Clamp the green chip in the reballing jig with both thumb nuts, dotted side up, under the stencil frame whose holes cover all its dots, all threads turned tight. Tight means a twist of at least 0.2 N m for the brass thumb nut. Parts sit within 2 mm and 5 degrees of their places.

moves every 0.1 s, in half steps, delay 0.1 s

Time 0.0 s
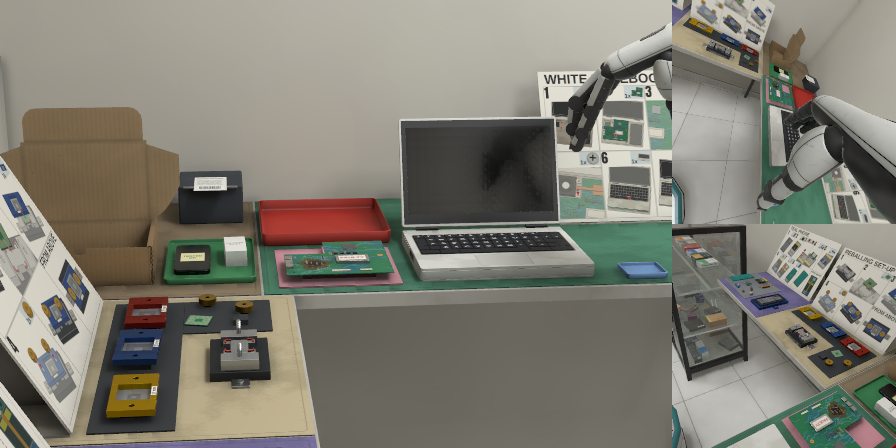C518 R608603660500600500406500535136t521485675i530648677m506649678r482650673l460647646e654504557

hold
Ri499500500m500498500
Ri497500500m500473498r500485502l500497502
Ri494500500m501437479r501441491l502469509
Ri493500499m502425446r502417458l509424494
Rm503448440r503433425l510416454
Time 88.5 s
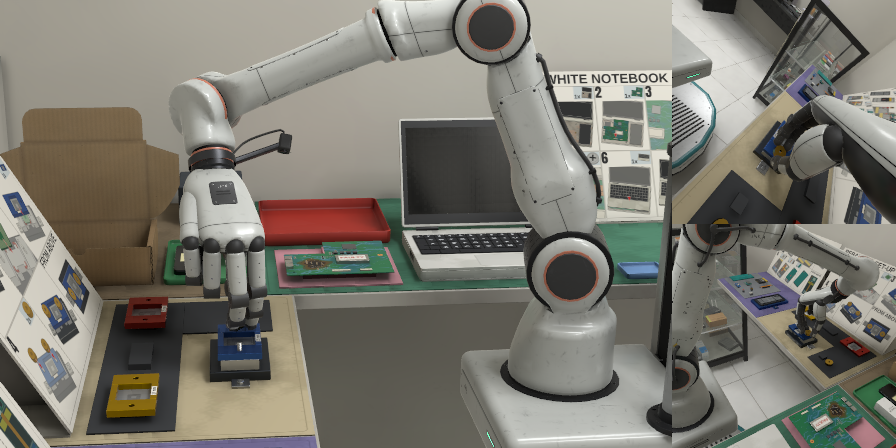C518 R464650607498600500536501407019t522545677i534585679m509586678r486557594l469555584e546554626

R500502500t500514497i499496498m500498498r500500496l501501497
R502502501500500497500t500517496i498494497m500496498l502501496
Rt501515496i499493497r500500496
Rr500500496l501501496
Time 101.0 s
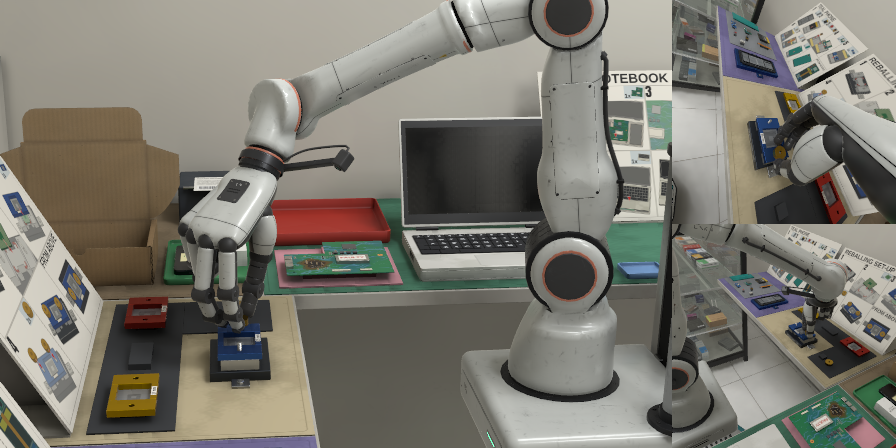C518 R464650607500600500448500414026t516542676i535589678m509589678r486560581l469559573e573548624

R499502502501410498500t503501500r500499504l501499504
R499502502500404497500t502502500r500496506l502497505
R499500502500402497500r500498507l501498504
R499500502498404496500r500499506
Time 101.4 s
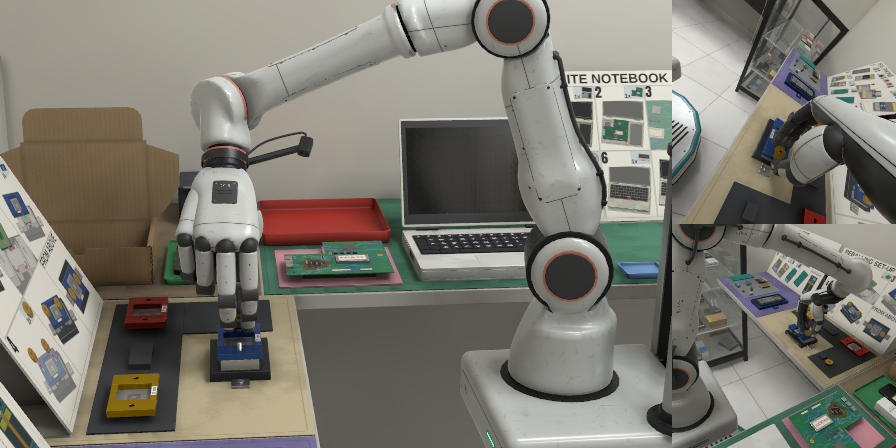C518 R464650607499600501513501401029t520541676i534591678m509592678r486558589l470555580e555551626

R499502502495436494500r500500503l500500502
R498504503493474492500i499497499m500499500r500500502l500501503
R499504504492496491500t501504500i499493499m500495500
R500504503490500493500i500494500
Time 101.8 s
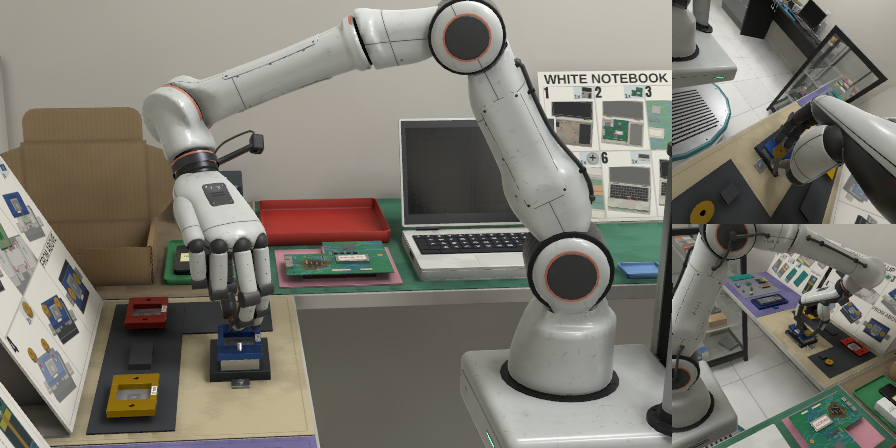C518 R463650607501600497550496413028t521542676i534590678m509591678r486557594l469555584e540557626

R500504503494500495500m500495500
Rt500498500i500501500m500495500
Rm500495500
Rt501508498i499494498m500497498r500500499l501500499
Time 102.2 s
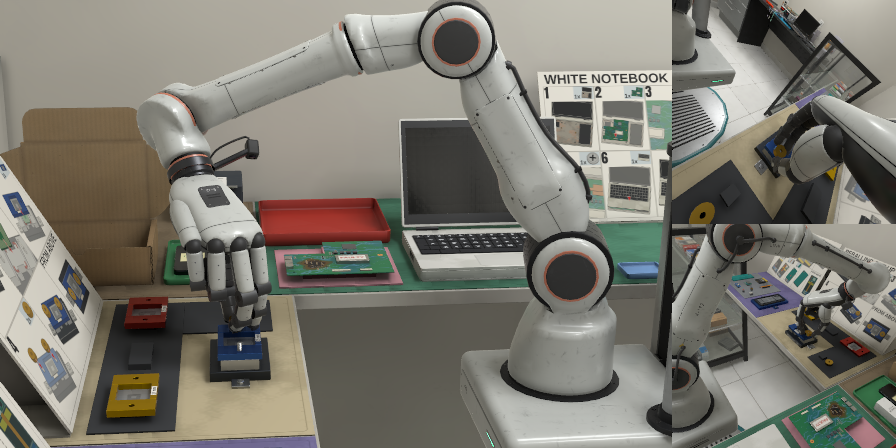C518 R463651607504600493549491414022t521543676i534587678m509586678r486557594l469555585e537558627

Rt502518495i499489497m500493496r500500496l501501496
R502498501t503526492i498486496m499489494
Rt502522493i498488496m499490495r500500496l501501496
Rt502522493r500500496l501501497
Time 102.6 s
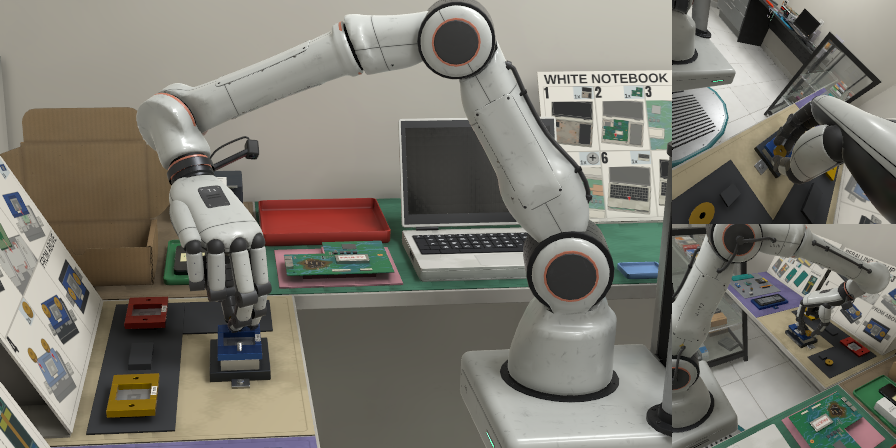C518 R463651607504600493549492413017t521546676i534584678m508585677r486557590l470556581e537558627

R502498501500502500500t502523493i497487496m500490496r500500496l501501497
R503498500500518500500r500501496l500501497
R503498500500536500500t503524492m500489495r500501496l500501497
R504498501499546502500t503526491i498486495m499488494r499501496l500501497
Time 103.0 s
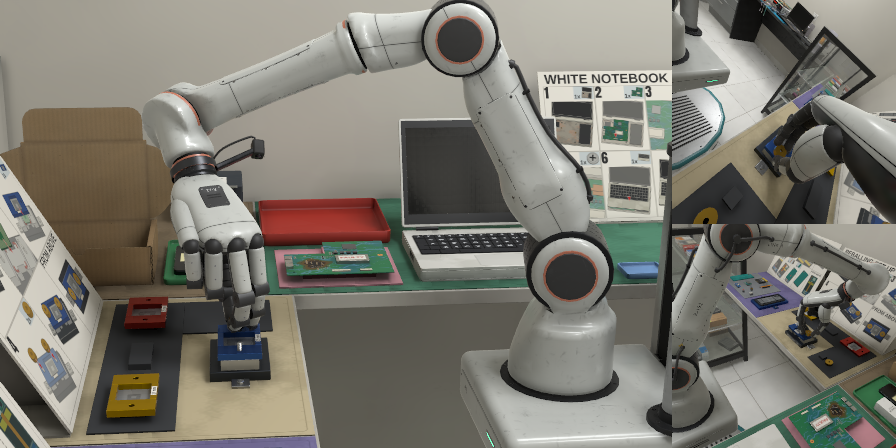C518 R463651607504600493541492409017t520546676i534584678m509585677r486558585l470558577e538558627

R502498501499550502500t505526491r499501496l500501497
R503498500499550502500l500501497
R503496500499550502500r500502498
R503496500499550504500
